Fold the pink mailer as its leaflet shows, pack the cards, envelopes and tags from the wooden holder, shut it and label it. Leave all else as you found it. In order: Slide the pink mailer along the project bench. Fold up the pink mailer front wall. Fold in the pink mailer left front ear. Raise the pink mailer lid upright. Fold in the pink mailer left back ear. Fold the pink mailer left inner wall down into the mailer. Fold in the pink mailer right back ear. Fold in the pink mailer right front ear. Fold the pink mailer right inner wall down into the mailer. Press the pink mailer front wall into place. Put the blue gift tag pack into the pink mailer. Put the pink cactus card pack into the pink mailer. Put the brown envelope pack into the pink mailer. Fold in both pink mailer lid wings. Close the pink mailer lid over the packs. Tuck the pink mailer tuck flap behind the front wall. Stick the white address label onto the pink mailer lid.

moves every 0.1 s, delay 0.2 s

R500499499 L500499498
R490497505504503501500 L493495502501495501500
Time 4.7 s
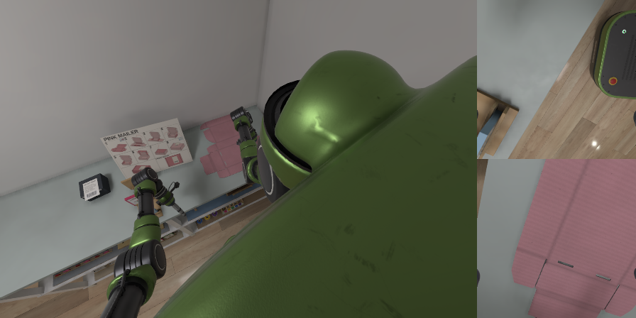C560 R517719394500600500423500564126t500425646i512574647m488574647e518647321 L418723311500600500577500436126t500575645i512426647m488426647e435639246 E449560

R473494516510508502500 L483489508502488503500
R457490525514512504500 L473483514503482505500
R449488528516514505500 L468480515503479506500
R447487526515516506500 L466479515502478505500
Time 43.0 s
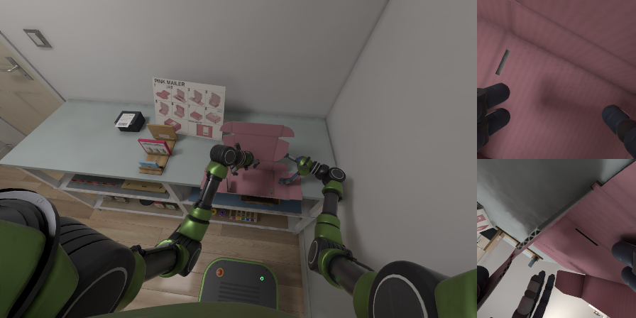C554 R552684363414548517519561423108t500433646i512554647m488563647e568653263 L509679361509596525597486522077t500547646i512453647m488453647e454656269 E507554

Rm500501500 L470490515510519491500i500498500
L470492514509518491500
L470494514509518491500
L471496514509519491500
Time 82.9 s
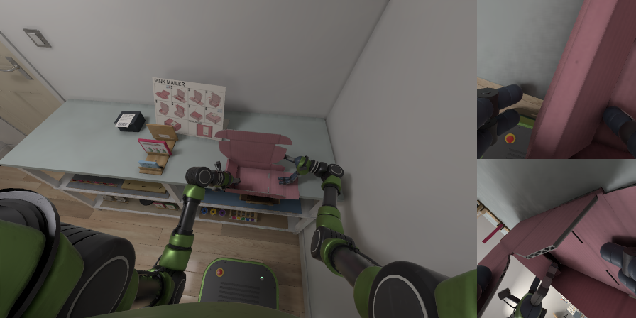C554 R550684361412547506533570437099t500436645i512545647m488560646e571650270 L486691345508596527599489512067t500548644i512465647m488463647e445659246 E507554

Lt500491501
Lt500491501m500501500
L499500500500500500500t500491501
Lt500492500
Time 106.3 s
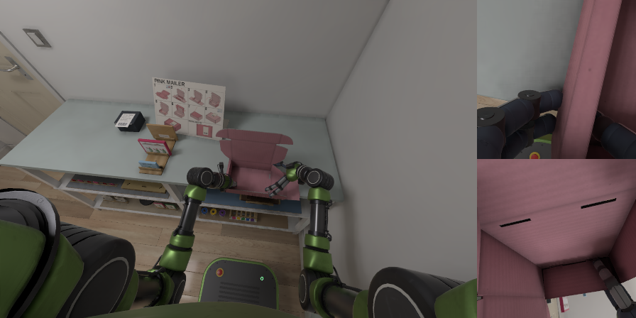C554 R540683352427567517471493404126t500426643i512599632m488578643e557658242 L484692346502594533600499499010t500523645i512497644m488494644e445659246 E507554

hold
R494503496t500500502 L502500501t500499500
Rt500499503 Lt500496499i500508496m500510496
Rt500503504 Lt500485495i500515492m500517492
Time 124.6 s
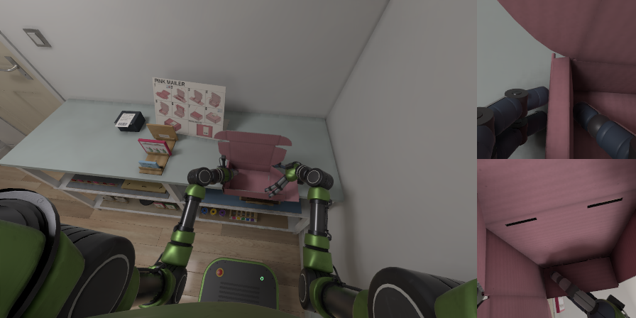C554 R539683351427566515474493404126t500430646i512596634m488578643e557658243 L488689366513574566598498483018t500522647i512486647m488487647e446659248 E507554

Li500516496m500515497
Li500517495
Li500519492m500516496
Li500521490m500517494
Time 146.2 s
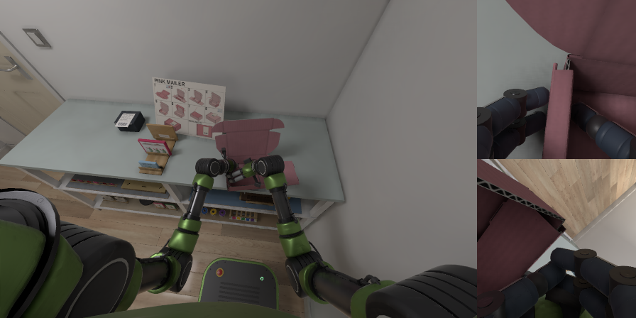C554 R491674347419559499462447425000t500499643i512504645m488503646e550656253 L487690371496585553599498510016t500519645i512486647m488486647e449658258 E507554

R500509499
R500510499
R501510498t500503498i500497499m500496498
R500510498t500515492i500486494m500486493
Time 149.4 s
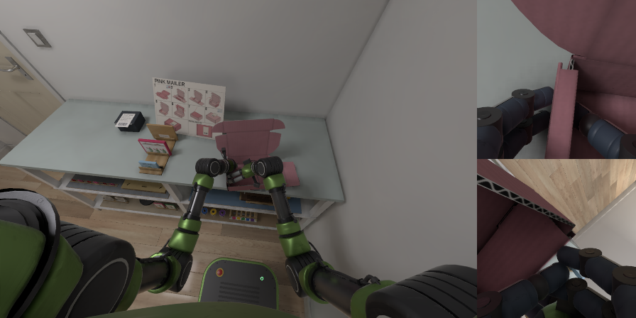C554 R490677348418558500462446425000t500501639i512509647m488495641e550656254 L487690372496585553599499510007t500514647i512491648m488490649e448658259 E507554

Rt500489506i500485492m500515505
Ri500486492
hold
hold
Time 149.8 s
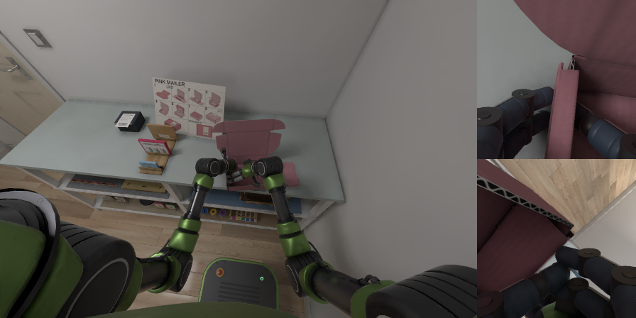C554 R490677348418558499462446425000t500502640i512508647m488497642e550656254 L487690372496585553599499510007t500514647i512491648m488490649e448658259 E507554

R500510498 L500502500500500501500
R501511498i500485495 L500504499500500502500
R501512499i500484495 L501506499
R501513499i500485497 L501508499500499502500
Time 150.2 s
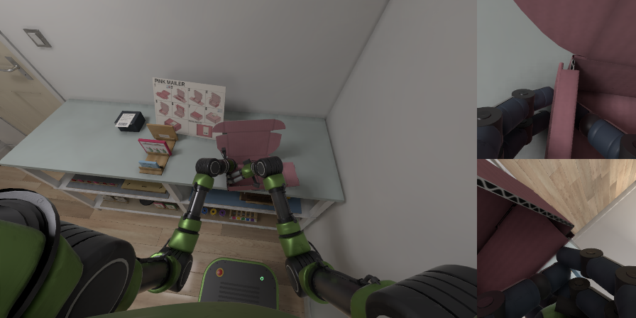C554 R490677348418558499462446425000t500502640i512509646m488498642e550656254 L487690372496585553599499510007t500514647i512491648m488490649e449658259 E507554

R500515499i500485497 L501510499500499502500
L501512499499500502500
R499516498i500483495 L501512499
Ri500481493 L501512499498500501500
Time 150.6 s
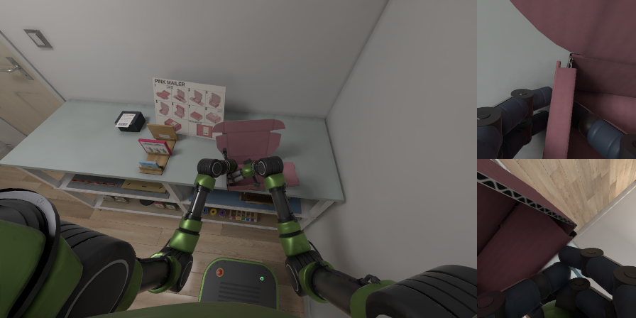C554 R490677349418557500463446424000t500503640i512510648m488498642e550656255 L487691372493584554599501511007t500514646i512490648m488490649e449658259 E507554

Ri500479491
Ri500478489
hold
Ri500478489
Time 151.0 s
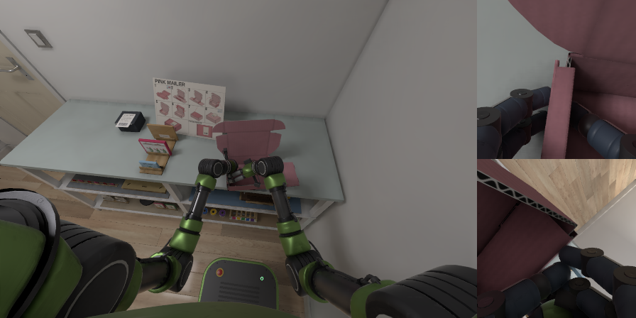C554 R491677349418557499463446425000t500502640i512511648m488498642e550656256 L487691373492583554599503511007t500513646i512490648m488489649e449658260 E507554

R499516498502501497500i500479490 L500512499
R500516498504502497500i500480491 L500514499498500501500
R500516497506502497500i500481492 L500515499
R501517497506502497500i500482494 L500516499498500502500
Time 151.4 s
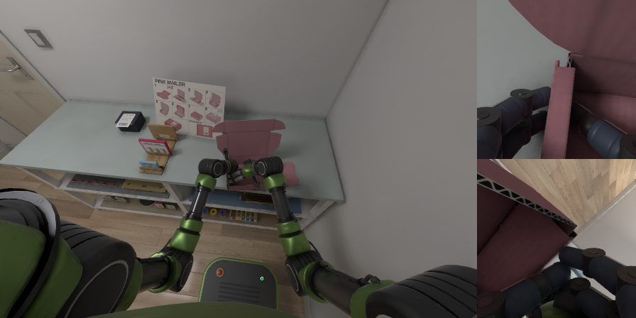C554 R490677349418557500463446425000t500502640i512511646m488498642e550656256 L487691373492583555599503511007t500513646i512490648m488489649e449658260 E507554

R501517497506502497500i500484496 L500517499
R501518498506502497500i500485497 L500518499497500502500
R500519497506502497500i500485497 L500519499
R500519497505502497500i500485497 L500520499
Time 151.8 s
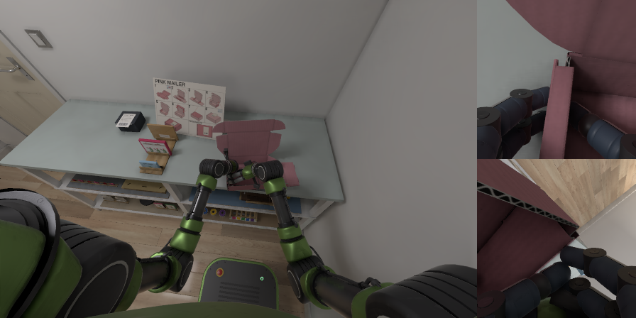C554 R491677350418557507460452422000t500502640i512512647m488498642e551657252 L487691373490583555599504511007t500513646i512490648m488489648e449658260 E507554

L500519500497500501500
Ri500483496 Li500503498m500504498
Ri500482494 Li500506497m500506496
Ri500480493 Li500509495m500508495
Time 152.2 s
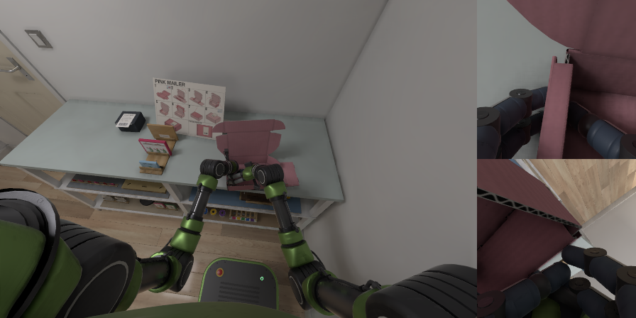C554 R491677350418557512458457420000t500502640i512513648m488498642e552658249 L487692373489583555599506511007t500513646i512489648m488489648e449658261 E507554

Ri500479491 Li500514493m500514493
R498522498i500478490 Li500518492m500519493
R499531498i500478490 Li500520492
R499541498i500478490
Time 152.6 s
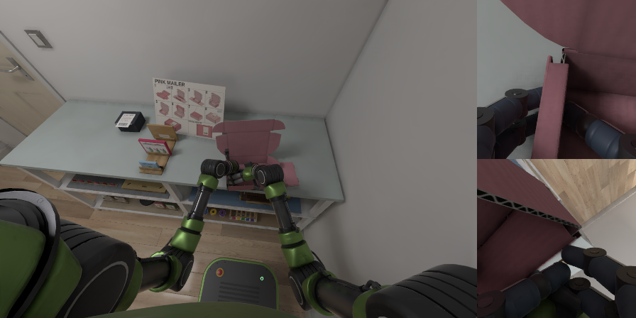C554 R491677349418556512458456420000t500502640i512513648m488498642e551658249 L487692373489583555599506511007t500511645i512487647m488487646e449658261 E507554

R500542498500500496500i500480492
Ri500482495
R499502504500500500500i500482496 L499503503499500500500i500505499m500505500
R499502503i500482496 Li500508499m500508500
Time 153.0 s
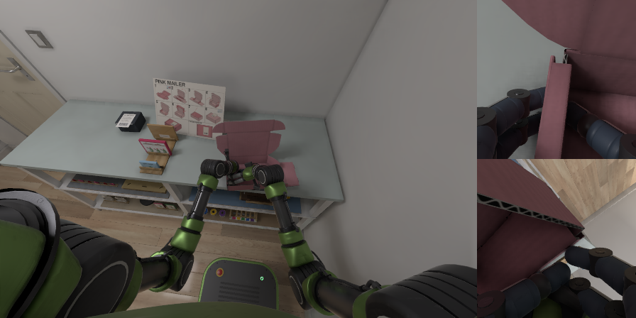C554 R491678350417555512459456420000t500502640i512516646m488498642e552658249 L487692374489583555599506511007t500512646i512488647m488488647e449658261 E507554

Li500511498m500512499
Li500516495m500515497
Ri500485495 Li500520493m500517495
Ri500485495 L500505501i500522490m500520492
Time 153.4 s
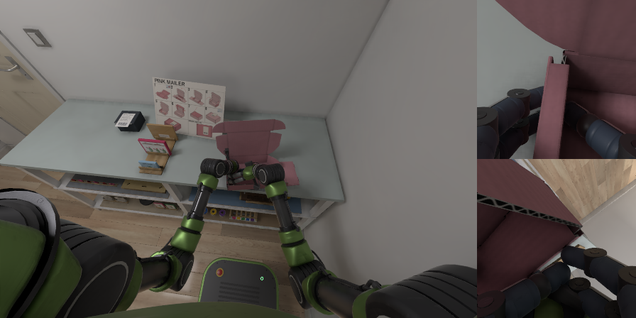C554 R491677350417554512459454421000t500502640i512512647m488498642e552658248 L487691372489583554599507511007t500512646i512488649m488488649e449658260 E507554

Ri500485495
R500507501500500499500i500485495
R500511501i500485495
R500514501i500484495
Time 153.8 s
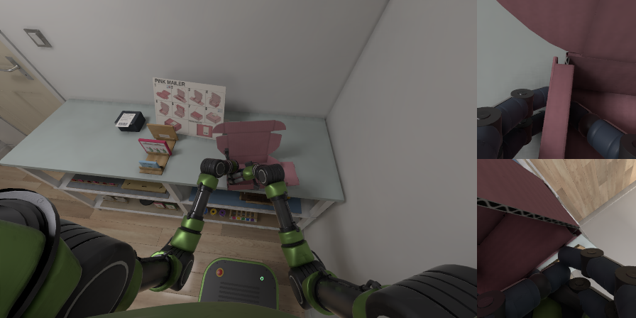C554 R491677350417554512459455421000t500502640i512510647m488498642e552658248 L487692373489583554599507511007t500514646i512490648m488490649e449658260 E507554

R500518501
R500521501i500483494
R500524501
R500525500i500481494
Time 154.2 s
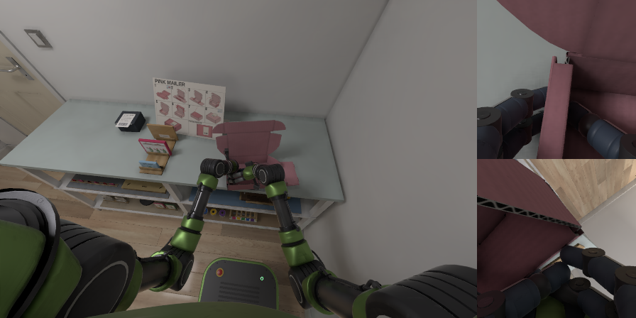C554 R491677350416553512460455421000t500502640i512512648m488498642e552658249 L487692373489583555599507511007t500514646i512490648m488490649e449658261 E507554

R499525498i500480494
R499524497i500479494 Li500503498m500503498
Ri500479494 Li500504496m500504496
Ri500480494 L501505501500500500500m500503496
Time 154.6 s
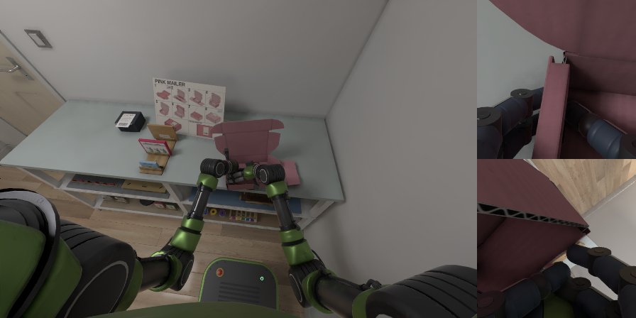C554 R491678352415552512460454421000t500502640i512517649m488498642e552658250 L487692373489583555599506511007t500514646i512490648m488490649e449658261 E507554

Ri500479494 Li500510494m500508495
Ri500479495 Li500516492m500514493
Ri500479495 Lt500489496m500518493
Ri500480495 Lt500495498i500508497m500508497
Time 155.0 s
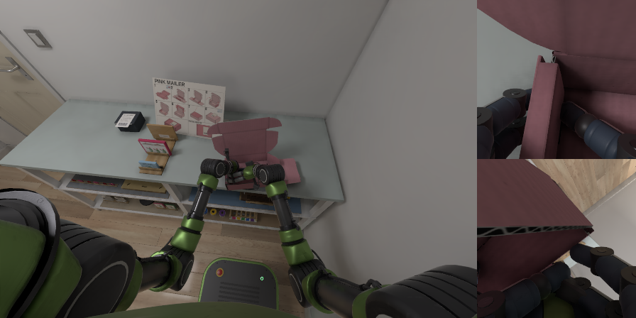C554 R491678352415551513460453421000t500502640i512520651m488498642e552658249 L487692373489583555599506511007t500510645i512485647m488486647e449658260 E507554

Ri500480495 Lt500500499i500499501m500499501
Ri500480495 Lt500501500i500498501m500497501
Lt500503500i500497500m500496500
Ri500480496 Lt500504501i500496500m500495500
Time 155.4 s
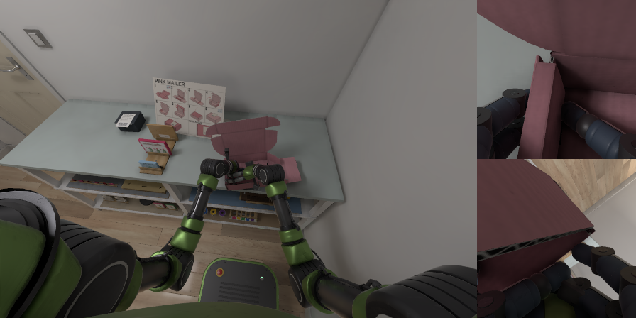C554 R491678352415551513460453421000t500502640i512522652m488498642e552658249 L487692373489583555599506511009t500511645i512484648m488486647e449658260 E507554

Ri500480496 Lt500512501i500492499m500491500
Ri500480496 L500503500t500514501i500495499m500491500
Ri500480496 Lt500515501i500498499m500492499
Lt500513501i500501499m500496499
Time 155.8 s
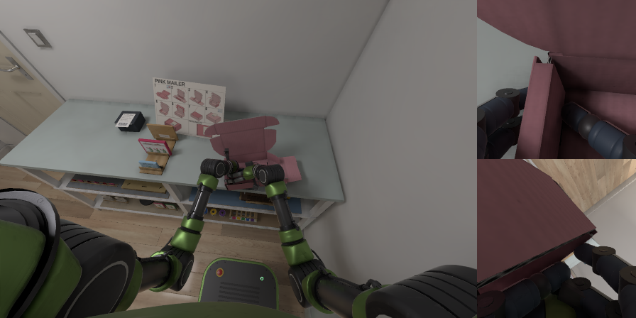C554 R491679352415551513460453422000t500502640i512524653m488498642e552658249 L487692373489583555599506511018t500514644i512478648m488480647e449658260 E507554

Ri500481496 Lt500511502m500502500
L500502501t500510502m500504500
L500501502
Ri500481497 Lt500507503m500502500
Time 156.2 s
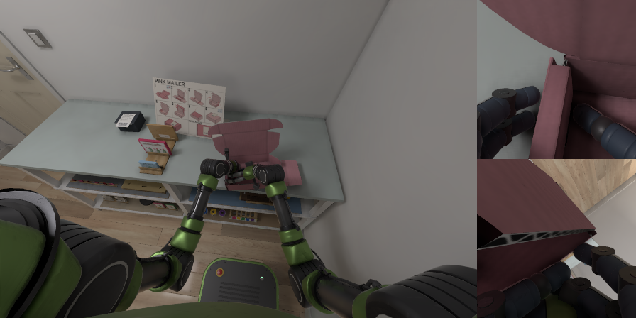C554 R491679352415552513460453421000t500502640i512523653m488498642e552658249 L487692373489583555599506511029t500523644i512478647m488476646e449658260 E507554

L501501502
Lt500504502
Lt500503502
Lt500502501
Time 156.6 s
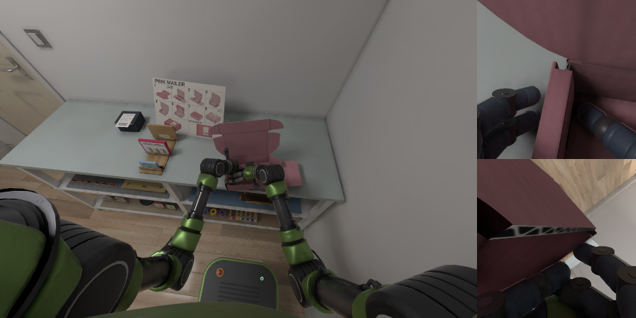C554 R491679352415552513460453421000t500502640i512523653m488498642e552658249 L487692373489583555599506511031t500526646i512478646m488478646e449658260 E507554

Rt500490505i500482495m500510505 Lt500501501
R500517495t500481505i500490492m500517505 Lt500501501
R500514496501499496500t500473505i500500492m500524505 Lt500500501
R500510497501500497500t500472505i500503491
R499506498501500498500t500475503i500501492m500523503 Lt500499500
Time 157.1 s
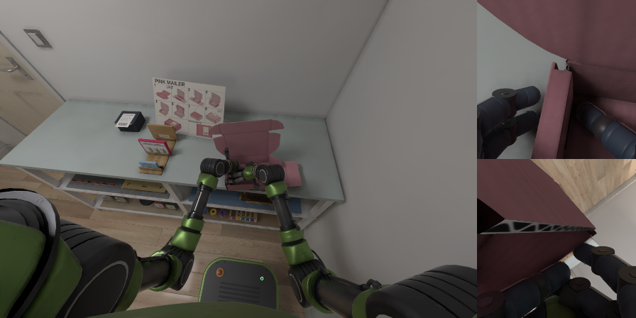C554 R491679352415552513460453421000t500502640i512523653m488498642e552658249 L487691373489583555599506511030t500526646i512478646m488479646e449658260 E507554

R500501498t500483502
R503497498t500494500i500499498
R508496496502500500500t500500501i500498501 Lt500499499
R514495495t500502500i500499502
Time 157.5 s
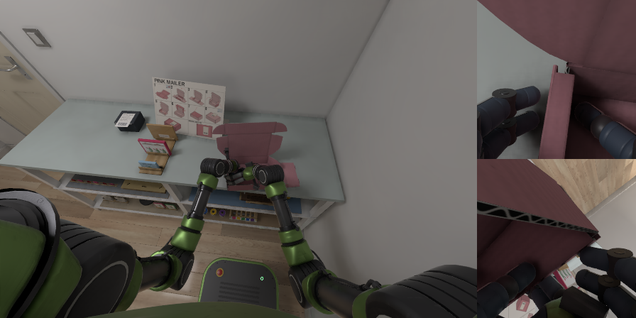C554 R491680351416553513459453422034t500474645i512527642m488523647e552658248 L487692373489583555599506511029t500524647i512478646m488479646e449658259 E507554

R519496495t500502500i500500504m500499500 L500500499t500499499
R523496495i500500504m500499500
R526495496t500501500i500500503 Lt500499500
R527494497
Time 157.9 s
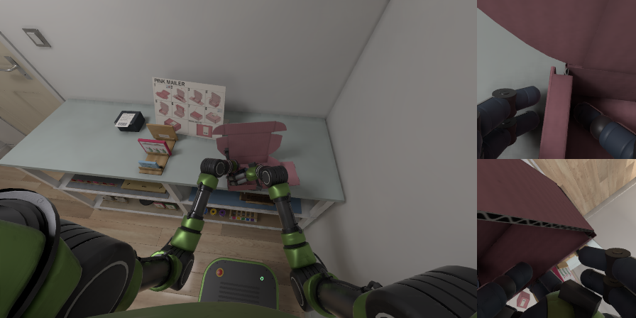C554 R494679350416553514459455421038t500471645i512526643m488527647e553658245 L487692373489583554599506511028t500523646i512478646m488479646e449658259 E507554

R522495498
hold
hold
hold
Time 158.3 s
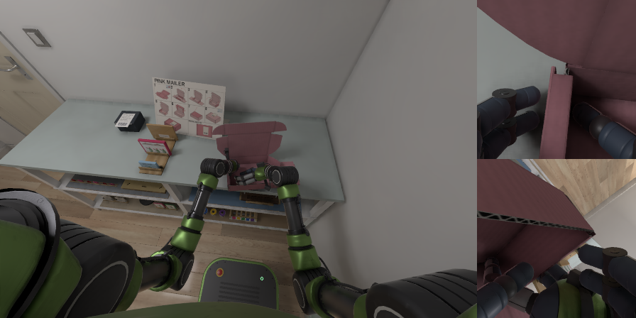C554 R504677349416553514459455421037t500472645i512526647m488526647e554658243 L487692373489583554599506511027t500522646i512478646m488479646e449658259 E507554

R500500499
hold
R502498498t500495500i500505500m500505500 Lt500495500i500505500m500505500
R510491496t500487500i500514500m500514500 L501499499
R519484495499501501500t500487500i500514500m500514500 L502498499t500494500m500505500
R527480496496504505500 L502497499t500496500i500505500m500505500
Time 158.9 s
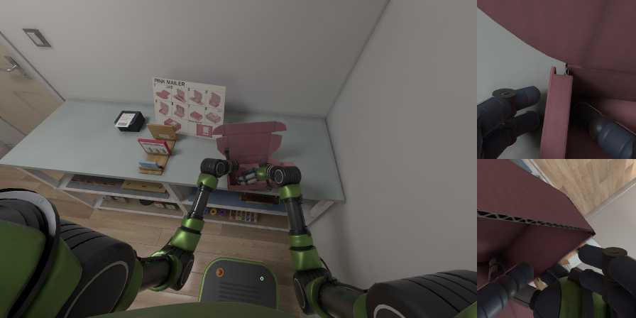C554 R505676348416553514459455421038t500471645i512527647m488527647e554658243 L487692373489583554599506511025t500521646i512479646m488479647e449658259 E507554

R531481498491508510500 Lt500496498i500503499m500503499
R534484501486514517500t500498500 L501498499t500486494i500511496m500510496
R536486504482519523500 L501499499500501500500t500478489i500517493m500516493
R538485505480522526500 L502499498500502500500t500483492i500514495m500514495
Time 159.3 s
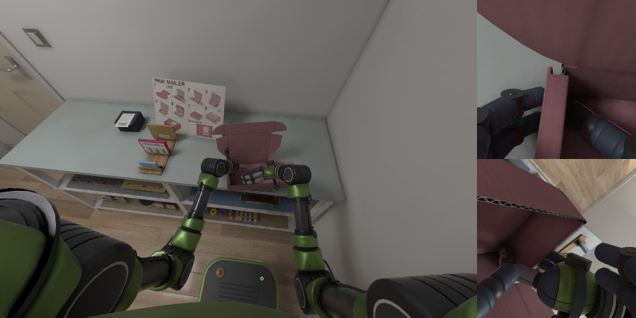C554 R511671347415550515458451423063t500459645i512540647m488540647e555658243 L488692373489583554599506511014t500516646i512484646m488485647e450658260 E507554

R538483504479523528500 L502499498500503500500t500484492m500514494
R538481504479524528500 L502499496500504500500t500484493m500514495
R537480503479524528500 L503500496500504500500t500485493m500513495
R536480503479524528500 L504500495500505500500i500512495m500512495
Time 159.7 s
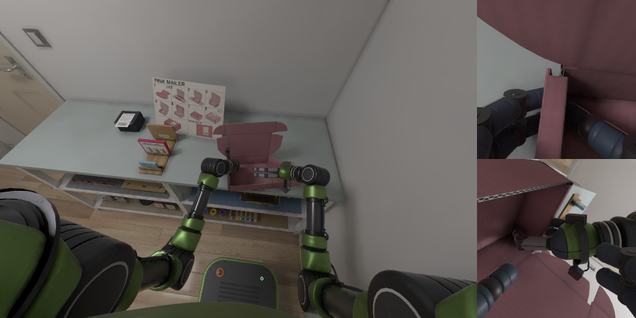C554 R524666349408530526460426445065t500458645i512541647m488541647e557658242 L488691373489583555599506510007t500511644i512487645m488487645e449658259 E507554

R535480502479523528500 L505500495500506500500t500486494m500511496
R533482501478523528500 L504499494500507500500t500487495i500511496
R532483501477522527500 L504499494500506499500t500488495m500510496
R530485501476522527500 L504499494500506500500i500510496
